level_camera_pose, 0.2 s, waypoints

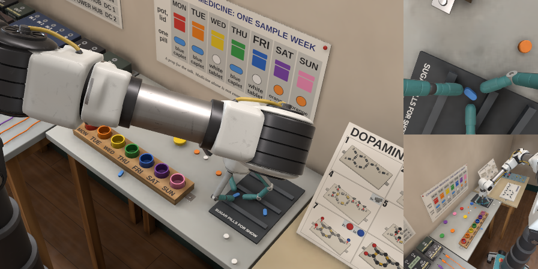R 113 1020 835, 0 100 0, 71 0 71, 28, tips 0 -18 165, 18 11 167, -18 10 167. Base. Camera 1805, 2 68 73, 100 -2 0
R528755459500600500571500571028t500500500i500500500m500500500 B500500500

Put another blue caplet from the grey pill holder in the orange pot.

R528756458500600500571500571032t500495505m500500501
